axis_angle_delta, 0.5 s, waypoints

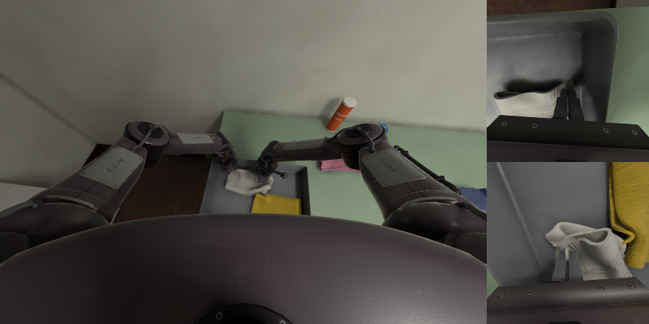R 451 -106 31, 9 -1 -100, -95 28 -9, 3. L 508 68 31, 9 -10 -99, 96 -27 11, 2. Base. Head 0 62. Camera 121 1 843, 47 0 -88, 0 -100 0

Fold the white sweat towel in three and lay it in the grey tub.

right position: -0.2 -1.0 -0.3; rotation: -0.94 0.33 -0.10 0.6; gripper: 0.0
left position: 0.0 0.0 0.0; rotation: 0.16 0.98 -0.10 0.4; gripper: 0.0
base: 0.0 0.0 0.0
